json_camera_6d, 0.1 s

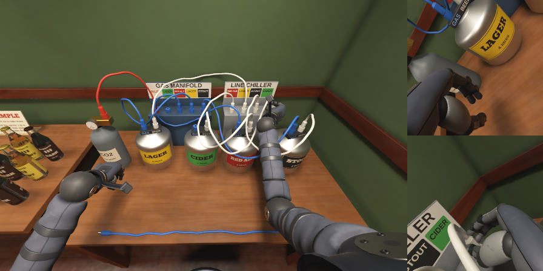R 334 -155 770, -8 -46 89, 99 -14 2, 9, tips 14 36 124, 24 60 127, 5 59 126, -10 43 56, -22 42 51. L -338 180 590, -24 66 71, -1 73 -68, 23, tips 15 -28 124, 24 -66 125, 7 -66 125, -10 -40 66, -21 -39 60. Base. Camera 682, 0 -74 -68
{"right": {"position": [0.334, -0.155, 0.770], "rotation": [-0.116, -0.879, -0.462, 0.990, -0.139, 0.016], "gripper": 0.009, "thumb": [0.014, 0.036, 0.124], "index": [0.024, 0.060, 0.127], "middle": [0.005, 0.059, 0.126], "ring": [-0.010, 0.043, 0.056], "little": [-0.022, 0.042, 0.051]}, "left": {"position": [-0.338, 0.180, 0.590], "rotation": [0.972, 0.167, 0.168, -0.008, 0.734, -0.679], "gripper": 0.023, "thumb": [0.015, -0.028, 0.124], "index": [0.024, -0.066, 0.125], "middle": [0.007, -0.066, 0.125], "ring": [-0.010, -0.040, 0.066], "little": [-0.021, -0.039, 0.060]}, "base": [0.000, 0.000, 0.000]}

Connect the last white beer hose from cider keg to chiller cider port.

{"right": {"position": [0.333, -0.157, 0.767], "rotation": [-0.117, -0.876, -0.467, 0.990, -0.140, 0.015], "gripper": 0.000, "thumb": [0.021, 0.078, 0.098], "index": [0.019, 0.034, 0.114], "middle": [0.005, 0.034, 0.112], "ring": [-0.010, 0.043, 0.057], "little": [-0.021, 0.042, 0.051]}, "left": {"position": [-0.338, 0.181, 0.589], "rotation": [0.972, 0.166, 0.168, -0.008, 0.735, -0.678], "gripper": 0.023, "thumb": [0.015, -0.027, 0.124], "index": [0.023, -0.066, 0.125], "middle": [0.007, -0.066, 0.125], "ring": [-0.010, -0.040, 0.066], "little": [-0.021, -0.039, 0.060]}, "base": [0.000, 0.000, 0.000]}
